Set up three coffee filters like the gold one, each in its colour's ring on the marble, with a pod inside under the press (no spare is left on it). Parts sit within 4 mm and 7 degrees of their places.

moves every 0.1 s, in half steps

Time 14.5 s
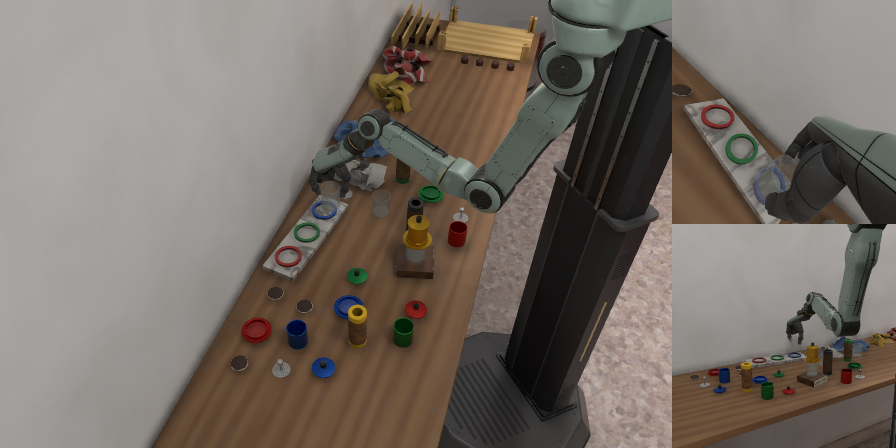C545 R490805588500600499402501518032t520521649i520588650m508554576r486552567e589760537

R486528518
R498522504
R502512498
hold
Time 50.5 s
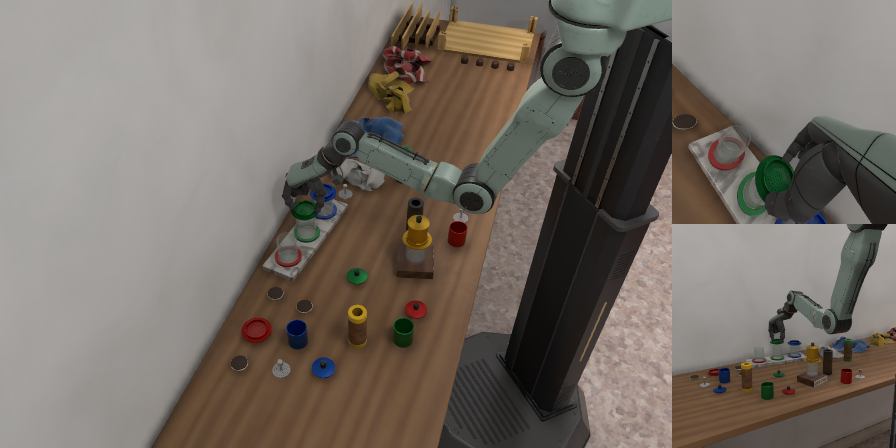C545 R473802569500600500402500518034t520521649i519593650m508554576r487552568e581758534

Rt499519496i503479496
hold
hold
hold
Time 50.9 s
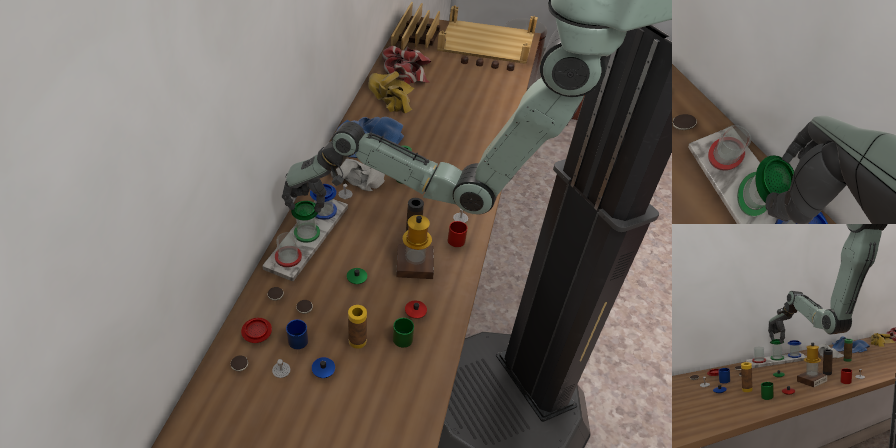C545 R473802569500600500402500518034t519520648i519593650m508554576r487552568e581758533

R500506500
R500512500
R500516500
R500516500
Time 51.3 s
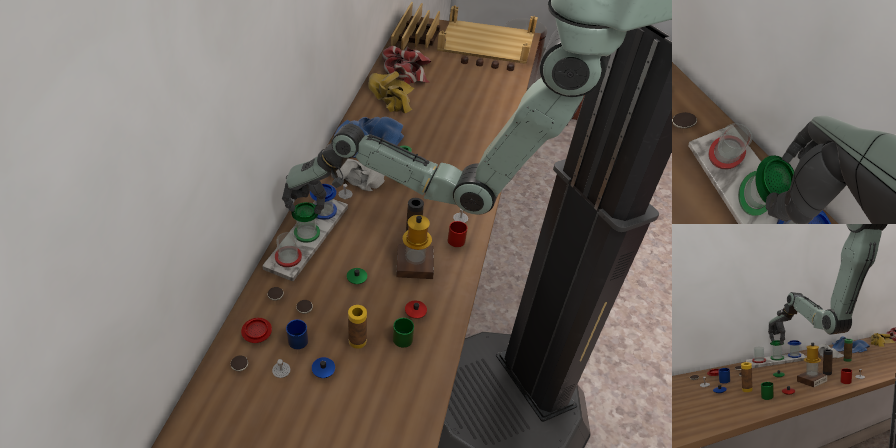C545 R473805569500600500402500518034t519520648i519593650m508554576r487552568e582758533

R502514500
R500508500
R500504500
hold
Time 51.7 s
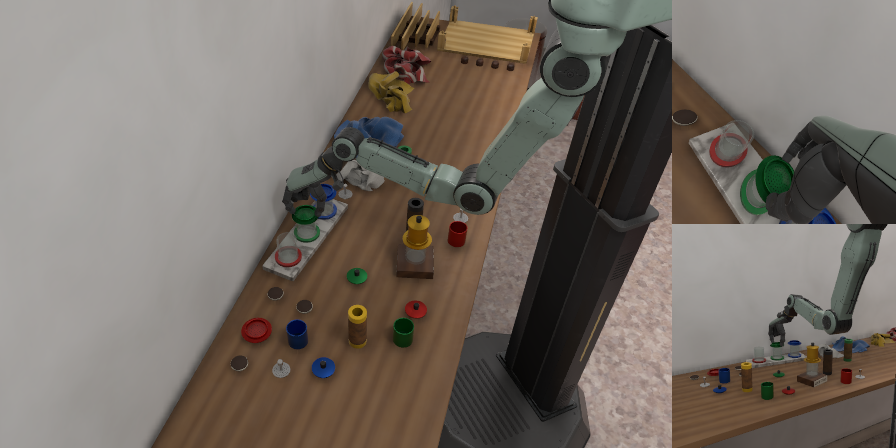C545 R473807569500600500402500518034t519520648i519593650m508554576r487552568e582758533

hold
hold
Rt500510499i501490499
Rt500499500i500501500
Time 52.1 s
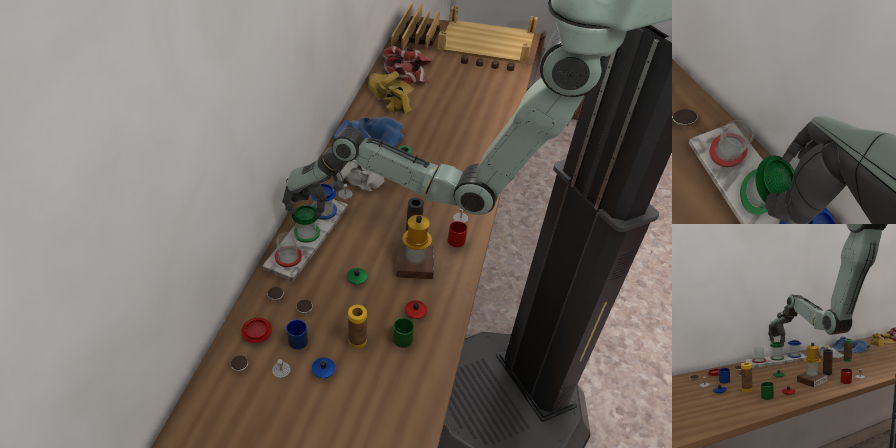C545 R473807569500600500402500518034t519520648i519593650m508554576r487552568e582758533

hold
R500500500500498500500t500499500i500501500
Rt500499500i500501500
R500496500t500499500i500501500
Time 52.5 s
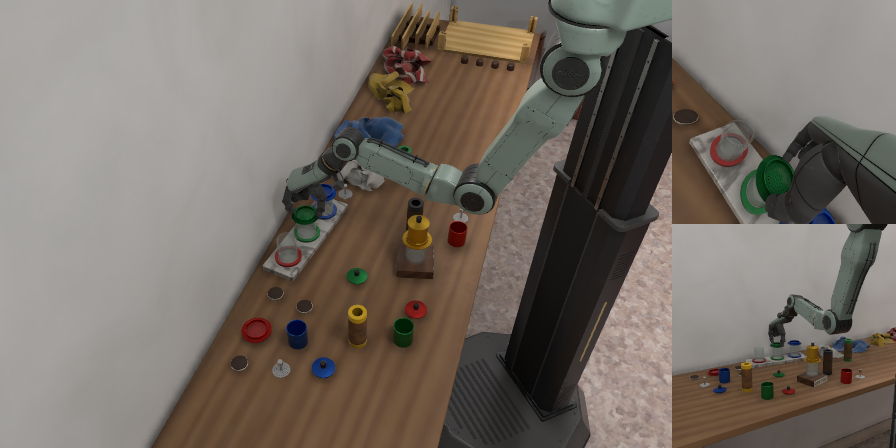C545 R473807569500600500401500517037t519519648i519595650m508554576r487552568e582758533

R500486498t500495500i500505500m500500501r500500501
R497474492t500494500i500506500m500499506r500498505
R490470469i500504500m500498509r500499506
R479474443500498500500t501498500m500498509r500499506
